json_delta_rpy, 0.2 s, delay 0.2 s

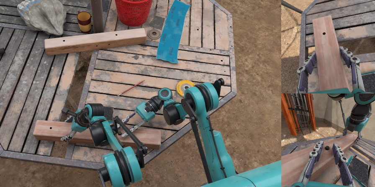R 515 -69 85, 0 98 -21, 100 1 6, 34. L 680 129 57, 38 43 -82, 75 -67 0, 74. Camera 77 251 1307, 38 -36 -85, -62 -79 5

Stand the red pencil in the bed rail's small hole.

{"right": {"position": {"x": 0.5, "y": -2.5, "z": 3.5}, "rotation": {"roll": -0.9, "pitch": 0.2, "yaw": -0.5}}, "left": {"grip": 0.51}}
